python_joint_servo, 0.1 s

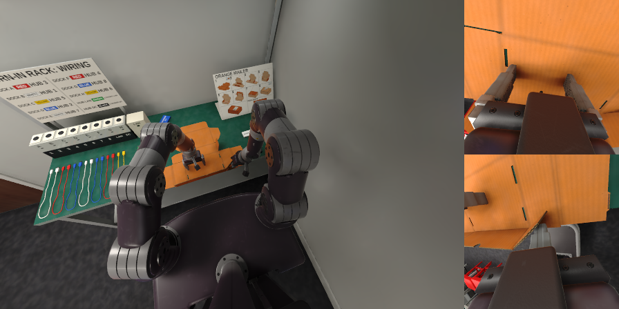R joints 10 28 66 84 111 24 -118, 383 -158 845, 24 35 -91, 1 -93 -36, 0. L joints -18 58 31 70 0 21 19, 467 55 815, 1 0 -100, 0 -100 0, 90. Torso joints 798. Base. Camera 3 -23 1657, 48 -16 -86, -32 -95 0
right.servo_j([0.167, 0.480, 1.156, 1.469, 1.937, 0.420, -2.057])
right.gripper.move(0.000)
left.servo_j([-0.318, 1.006, 0.533, 1.224, -0.007, 0.368, 0.324])
left.gripper.move(0.090)
torso.move(0.798)
base.move(0.000, 0.000, 0.000)

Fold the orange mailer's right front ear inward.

right.servo_j([0.073, 0.600, 0.939, 1.514, 1.794, 0.370, -1.820])
left.servo_j([-0.318, 1.026, 0.537, 1.213, -0.007, 0.352, 0.317])
